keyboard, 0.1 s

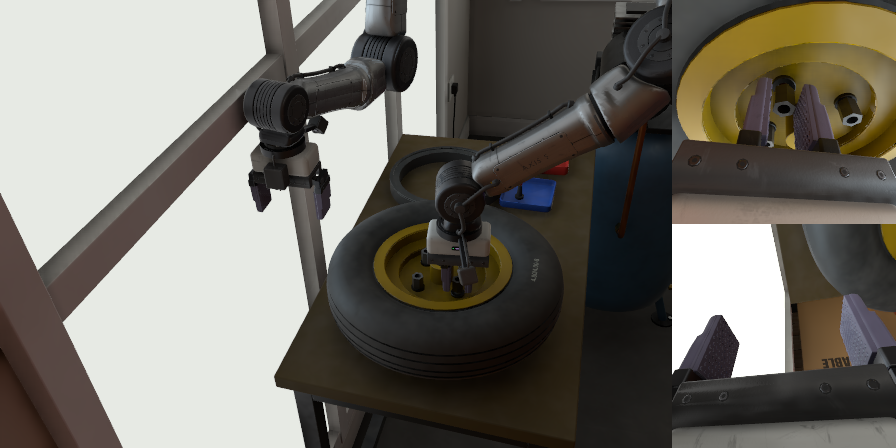R -127 585 870, 0 100 0, 94 0 -33, 94. L 131 720 809, 0 100 0, -98 0 21, 24. Camera 837, -6 59 81, 100 10 0

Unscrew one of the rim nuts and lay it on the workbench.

L> w1 e13
